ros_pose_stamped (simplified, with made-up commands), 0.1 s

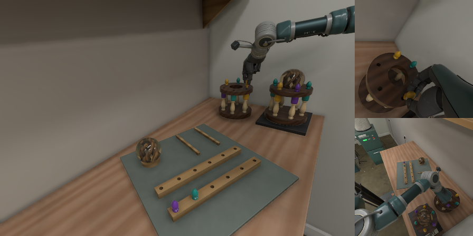R 527 -528 192, 0 -1 -100, 53 -85 1, 9, tips 15 33 124, 24 59 125, 6 56 125, -10 43 56, -22 42 51. Base. Camera 300 300 421, 57 -70 -44, -80 -60 -9
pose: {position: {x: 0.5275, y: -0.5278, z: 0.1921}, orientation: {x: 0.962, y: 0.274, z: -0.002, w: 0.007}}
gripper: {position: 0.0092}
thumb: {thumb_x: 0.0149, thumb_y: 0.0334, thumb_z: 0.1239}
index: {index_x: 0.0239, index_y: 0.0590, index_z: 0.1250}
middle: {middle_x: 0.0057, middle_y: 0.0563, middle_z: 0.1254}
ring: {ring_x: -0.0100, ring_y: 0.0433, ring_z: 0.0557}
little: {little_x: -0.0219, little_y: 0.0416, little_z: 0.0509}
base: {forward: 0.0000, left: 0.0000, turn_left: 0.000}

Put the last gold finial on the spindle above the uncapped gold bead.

pose: {position: {x: 0.5284, y: -0.5277, z: 0.1825}, orientation: {x: 0.962, y: 0.274, z: -0.008, w: 0.007}}
gripper: {position: 0.0000}
thumb: {thumb_x: 0.0155, thumb_y: 0.0464, thumb_z: 0.1195}
index: {index_x: 0.0222, index_y: 0.0509, index_z: 0.1221}
middle: {middle_x: 0.0055, middle_y: 0.0505, middle_z: 0.1228}
ring: {ring_x: -0.0104, ring_y: 0.0427, ring_z: 0.0558}
little: {little_x: -0.0213, little_y: 0.0412, little_z: 0.0513}
base: {forward: 0.0001, left: 0.0000, turn_left: 0.000}
